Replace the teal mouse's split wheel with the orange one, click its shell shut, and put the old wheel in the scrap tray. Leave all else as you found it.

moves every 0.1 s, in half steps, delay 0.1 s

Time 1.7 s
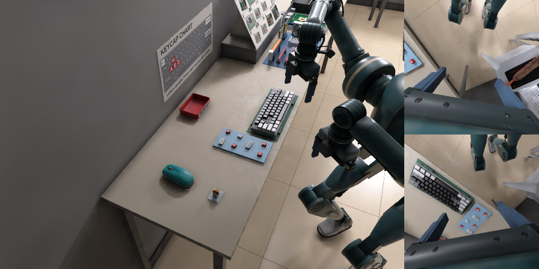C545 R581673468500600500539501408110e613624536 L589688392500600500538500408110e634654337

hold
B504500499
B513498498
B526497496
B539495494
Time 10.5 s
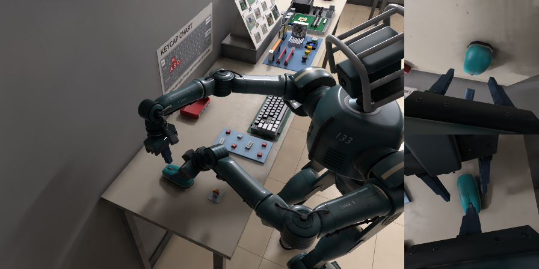C545 R467711425516598489443500418000e514668479 L476717419444573539443500418076e556678342

L500500500
hold
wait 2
R500506500 L496504501500500500496
R500512502 L492508503
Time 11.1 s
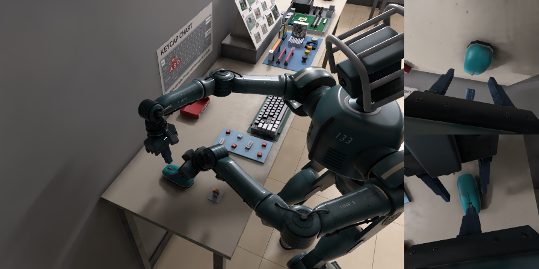C545 R467711425515598489443500418000e514668479 L476717419444573539443500418076e556678342

R499524504500502500500 L483516508
R501532506500504500500 L476522511500500500494
R501532506500504500500 L478524511
R501528504500504500500 L481522507
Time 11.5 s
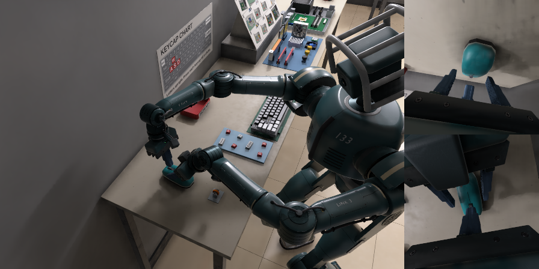C545 R467717426515598489442500419000e514671481 L472721421444573539443500418066e555680345

R500522502 L487520504
R500516500 L494516501502498500500
R500510500 L498510502
R500510500 L500508502500500500460
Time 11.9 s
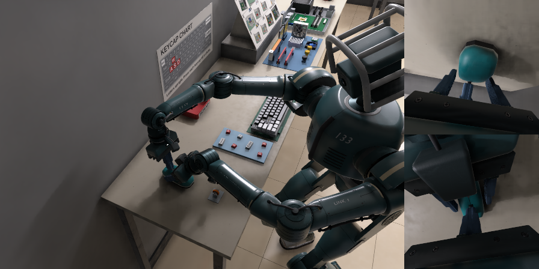C545 R467720427515598489441500420000e514673482 L470725422444573539443500418066e554682348

L500504502500500500460
R500512500 L498502500500500500460
R500514500 L498500500500500500490
R500518500 L498500500500500500490
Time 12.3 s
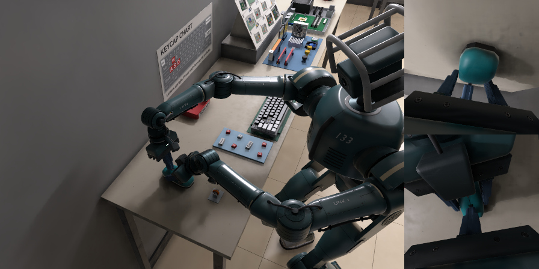C545 R467720427515598488441499420000e514673482 L470725422444573539443500418057e554683349

R500520500 L498500500500500500490
R500522500
hold
hold
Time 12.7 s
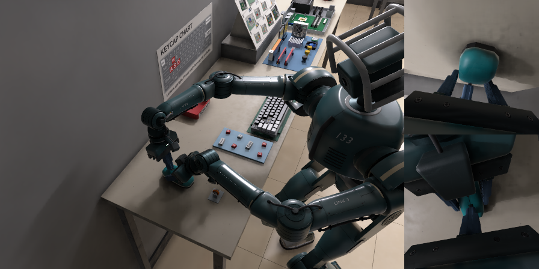C545 R467720427515598488441499420000e514673482 L470725422444573539443500418057e554683349

hold
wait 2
L498498500
L498494500
L498490500
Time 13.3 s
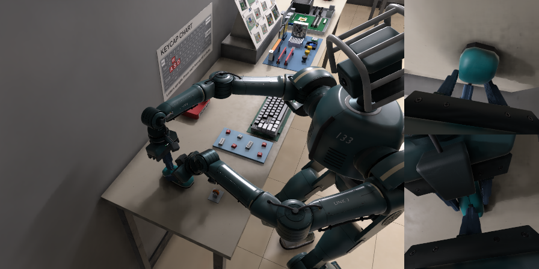C545 R467720427515598488441499420000e514673482 L470725422444573539443500418057e554683349

L498488500
L500494498
L498492500
hold
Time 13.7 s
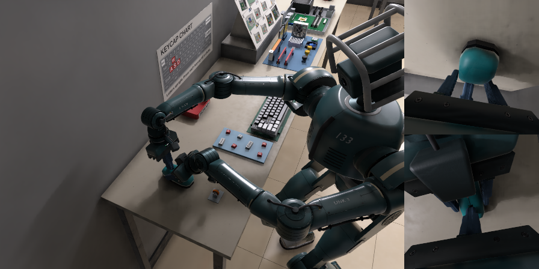C545 R467720427515598488441499420000e514673482 L470724422444573539443500418057e554682349

hold
R500514500 L498490500
R500502500 L500486500
R498480502 L500476500
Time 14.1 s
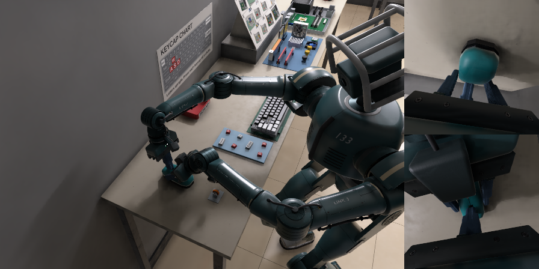C545 R467720427515598488441500420000e514673482 L469724422444574538443500418057e554682349

R497460504500502500518 L502470498
R498458502 L508472487
R498466500502500502500 L514482472500498498500
R498480498505500507500 L523488451500496498500
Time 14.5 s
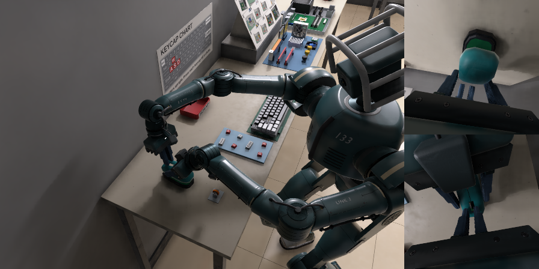C545 R466712427515598488440500420017e514670481 L470717420443573539443500418057e554679347

R500496498509500511500 L534492430498496500500
R502508498512500516500 L540496417498494500500
R502514498513500520500 L543500411500494498500
R502520500510500516500 L545500409500494498500
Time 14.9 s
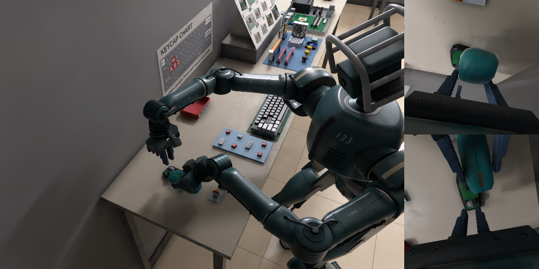C545 R467712427506600496440500420018e515668482 L478715405442573536447500415057e560677333

R502526498505500509500 L545500409500494498500
R502524500504500503500 L543500409498494500500
R500516500 L543502409498494500500
L543500411
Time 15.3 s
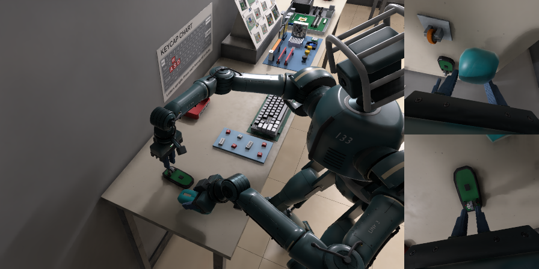C545 R467717427500600500440500420018e515669483 L489715382440573533452500413057e575677312

L539500421500496498500
L528500441500496498500
R500502500 L517502462
L509502481500498500500
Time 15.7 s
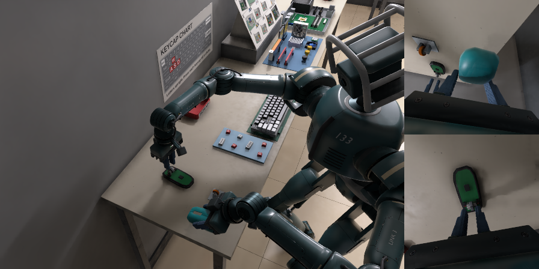C545 R467717426500600500440500420018e515669483 L495715370440573532453500412057e585677305

hold
hold
hold
R500506500
R500512498500498500500
